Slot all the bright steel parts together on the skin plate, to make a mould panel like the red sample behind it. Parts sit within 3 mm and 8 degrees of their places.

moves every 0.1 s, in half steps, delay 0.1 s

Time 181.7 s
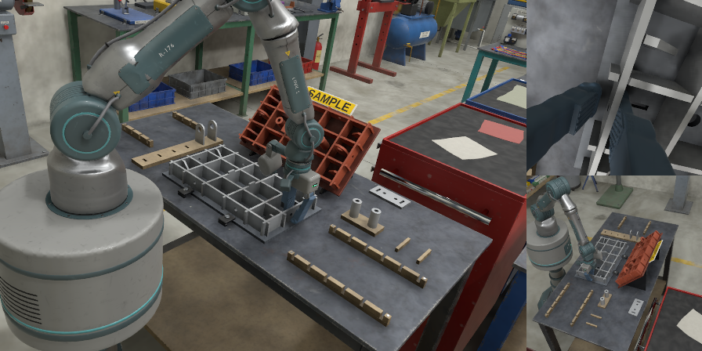C529 R535675499500600501427499568016e490529480

hold
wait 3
R496490502
R494480504
R494462502
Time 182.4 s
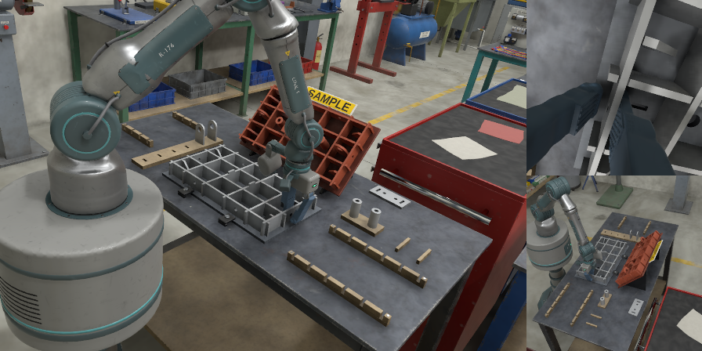C529 R535674499500600501427499569015e489528480

R496442500
R498420498
R504404500498500500503
R522404501
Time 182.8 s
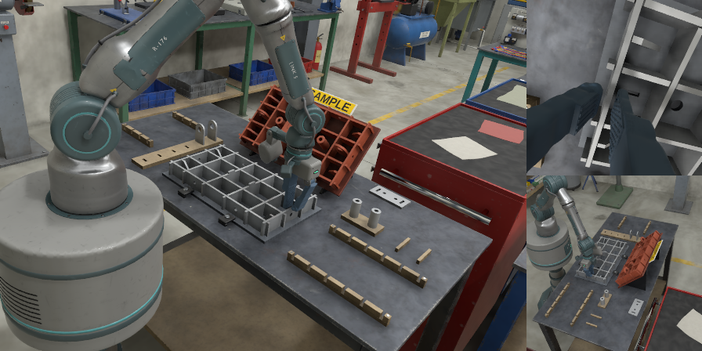C529 R535661499500600501427500569015e480519477

R544414502500498500506
R572442503
R592468506500500500504
R602488507
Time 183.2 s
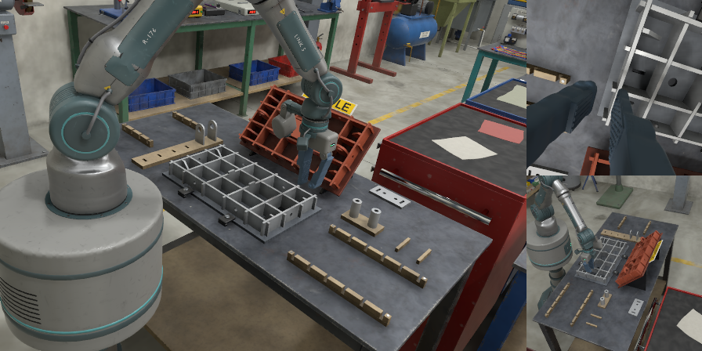C529 R546646500501600501427500568024e481519475

R602496505498500500504
R600498505
R600500505500500498504
R598506506
